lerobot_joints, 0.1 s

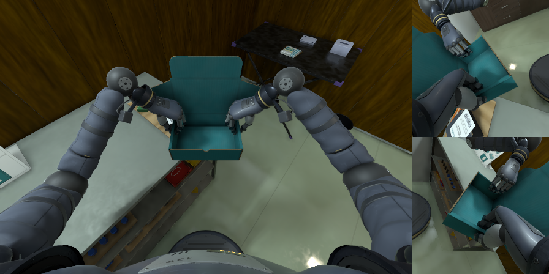R joints 44 33 -37 102 -101 87 141, 488 -111 973, 0 0 -100, 7 100 0, 5, tips 15 36 124, 21 55 126, 4 56 125, -12 58 122, -28 58 109. L joints 38 26 -26 103 72 -97 -41, 486 112 974, 1 0 -100, -6 100 0, 4, tips 15 -37 125, 21 -55 125, 4 -57 126, -12 -58 122, -28 -58 109. Torso joints 735. Base. Head 0 54. Camera 120 0 1437, 59 0 -81, 0 -100 0
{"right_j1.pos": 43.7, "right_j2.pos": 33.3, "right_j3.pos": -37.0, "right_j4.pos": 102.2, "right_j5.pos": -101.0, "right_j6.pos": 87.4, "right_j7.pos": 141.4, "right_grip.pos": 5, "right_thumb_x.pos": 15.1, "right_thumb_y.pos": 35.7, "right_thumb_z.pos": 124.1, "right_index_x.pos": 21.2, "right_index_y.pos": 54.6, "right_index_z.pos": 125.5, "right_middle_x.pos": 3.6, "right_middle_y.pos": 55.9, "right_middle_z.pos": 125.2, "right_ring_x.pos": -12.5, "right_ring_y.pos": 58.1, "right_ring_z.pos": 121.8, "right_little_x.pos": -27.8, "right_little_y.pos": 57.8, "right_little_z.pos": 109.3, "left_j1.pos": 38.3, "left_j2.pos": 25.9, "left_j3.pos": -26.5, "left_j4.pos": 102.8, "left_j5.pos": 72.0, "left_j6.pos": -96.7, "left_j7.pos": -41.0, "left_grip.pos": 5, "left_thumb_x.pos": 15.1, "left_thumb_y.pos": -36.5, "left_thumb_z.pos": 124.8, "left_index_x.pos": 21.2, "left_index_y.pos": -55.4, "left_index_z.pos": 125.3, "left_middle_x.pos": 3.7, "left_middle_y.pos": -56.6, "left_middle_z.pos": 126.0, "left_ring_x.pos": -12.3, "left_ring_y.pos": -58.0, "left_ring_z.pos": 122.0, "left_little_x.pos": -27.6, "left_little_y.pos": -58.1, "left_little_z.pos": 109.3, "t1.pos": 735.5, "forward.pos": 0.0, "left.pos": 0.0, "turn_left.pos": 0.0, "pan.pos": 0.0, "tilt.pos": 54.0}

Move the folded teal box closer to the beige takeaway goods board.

{"right_j1.pos": 43.6, "right_j2.pos": 33.5, "right_j3.pos": -36.9, "right_j4.pos": 102.8, "right_j5.pos": -100.9, "right_j6.pos": 87.5, "right_j7.pos": 141.8, "right_grip.pos": 0, "right_thumb_x.pos": 17.2, "right_thumb_y.pos": 55.6, "right_thumb_z.pos": 116.2, "right_index_x.pos": 20.5, "right_index_y.pos": 44.0, "right_index_z.pos": 121.4, "right_middle_x.pos": 4.2, "right_middle_y.pos": 47.4, "right_middle_z.pos": 121.1, "right_ring_x.pos": -12.2, "right_ring_y.pos": 56.2, "right_ring_z.pos": 120.9, "right_little_x.pos": -27.1, "right_little_y.pos": 55.2, "right_little_z.pos": 108.6, "left_j1.pos": 37.9, "left_j2.pos": 26.2, "left_j3.pos": -26.2, "left_j4.pos": 103.6, "left_j5.pos": 72.0, "left_j6.pos": -96.8, "left_j7.pos": -40.4, "left_grip.pos": 0, "left_thumb_x.pos": 18.7, "left_thumb_y.pos": -59.5, "left_thumb_z.pos": 115.8, "left_index_x.pos": 20.3, "left_index_y.pos": -44.3, "left_index_z.pos": 120.7, "left_middle_x.pos": 4.8, "left_middle_y.pos": -49.3, "left_middle_z.pos": 123.4, "left_ring_x.pos": -11.8, "left_ring_y.pos": -54.2, "left_ring_z.pos": 120.2, "left_little_x.pos": -27.3, "left_little_y.pos": -56.1, "left_little_z.pos": 108.8, "t1.pos": 735.4, "forward.pos": 50.2, "left.pos": 0.0, "turn_left.pos": 0.0, "pan.pos": 0.0, "tilt.pos": 54.0}
